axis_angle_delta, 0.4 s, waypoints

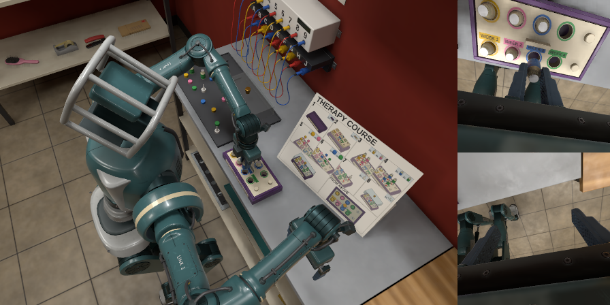R 321 -452 1048, 0 0 -100, 0 -100 0, 110. L 369 -54 900, 0 0 -100, 2 -100 0, 21. Base. Camera 20 -622 1937, 25 50 -83, 89 -45 0

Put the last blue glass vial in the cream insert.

right position: 0.1 0.1 0.0
left position: 0.0 0.0 -2.5; rotation: -0.98 0.18 0.07 0.4; gripper: 1.5
base: 0.0 0.0 0.0
